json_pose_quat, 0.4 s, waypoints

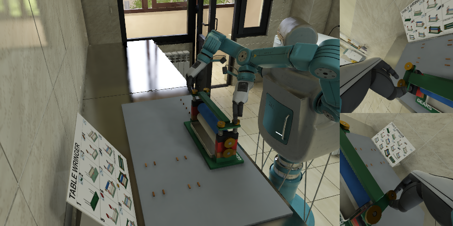R 513 -157 211, 1 0 -100, 95 30 1, 9, tips 12 30 124, 15 64 125, 7 45 63. L 451 147 223, -1 1 -100, -54 -84 0, 18, tips 21 -26 124, 16 -72 125, 7 -45 64. Base. Camera 889 865 713, -21 -84 -50, -97 25 -2
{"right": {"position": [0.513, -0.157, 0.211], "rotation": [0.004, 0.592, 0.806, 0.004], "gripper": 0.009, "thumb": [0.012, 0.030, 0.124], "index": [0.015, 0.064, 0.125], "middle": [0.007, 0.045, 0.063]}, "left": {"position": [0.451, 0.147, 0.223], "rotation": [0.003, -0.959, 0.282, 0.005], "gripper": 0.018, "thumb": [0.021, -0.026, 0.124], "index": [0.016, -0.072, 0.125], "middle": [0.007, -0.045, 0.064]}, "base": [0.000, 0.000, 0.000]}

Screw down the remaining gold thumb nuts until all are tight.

{"right": {"position": [0.512, -0.154, 0.212], "rotation": [0.002, 0.591, 0.807, 0.003], "gripper": 0.000, "thumb": [0.023, 0.048, 0.118], "index": [0.017, 0.051, 0.121]}, "left": {"position": [0.451, 0.148, 0.239], "rotation": [0.003, -0.957, 0.289, 0.003], "gripper": 0.022, "thumb": [0.016, -0.021, 0.124], "index": [0.015, -0.073, 0.125], "middle": [0.007, -0.044, 0.074]}}
